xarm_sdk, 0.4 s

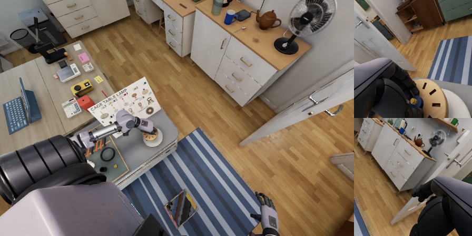R 387 -375 157, 21 12 -97, 91 34 23, 96, tips 15 -12 123, 26 106 124, 5 106 125, -16 106 122, -40 102 103. L 260 349 150, 0 -1 -100, -63 78 -1, 21, tips 13 -27 125, 22 -63 125, 5 -63 125, -12 -43 56, -28 -40 51. Base. Head 44 67. Camera 202 40 1008, 28 27 -92, 69 -72 0
right.set_servo_cartesian([387.4, -375.1, 157.5, 166.4, -2.2, 111.0])
right.set_gripper_position(850)
right.move_thumb(15.0, -12.1, 123.0)
right.move_index(25.9, 105.5, 124.4)
right.move_middle(5.0, 106.4, 125.3)
right.move_ring(-16.1, 106.3, 121.7)
right.move_little(-39.7, 102.1, 103.2)
left.set_servo_cartesian([259.6, 349.2, 149.9, -179.7, -0.2, -141.3])
left.set_gripper_position(186)
left.move_thumb(13.4, -27.3, 124.6)
left.move_index(21.9, -63.3, 125.3)
left.move_middle(5.0, -63.4, 125.4)
left.move_ring(-11.8, -43.5, 55.5)
left.move_little(-27.8, -40.5, 50.7)
base.move(0.0, 0.0, 0.0)
head.move(44.0, 67.1)

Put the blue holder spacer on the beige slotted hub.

right.set_servo_cartesian([387.3, -375.1, 157.5, 166.4, -2.2, 111.0])
right.move_thumb(15.0, -12.0, 123.1)
right.move_index(25.9, 105.4, 124.4)
right.move_middle(5.0, 106.3, 125.3)
right.move_ring(-16.1, 106.2, 121.8)
right.move_little(-39.7, 102.0, 103.2)
left.set_servo_cartesian([259.0, 349.2, 149.8, -179.7, -0.3, -141.3])
left.set_gripper_position(294)
left.move_thumb(13.9, -20.9, 124.5)
left.move_index(23.0, -70.9, 125.4)
left.move_middle(5.0, -71.2, 125.3)
left.move_ring(-11.7, -42.5, 57.5)
left.move_little(-27.7, -40.0, 52.7)
base.move(0.2, 0.0, 0.0)
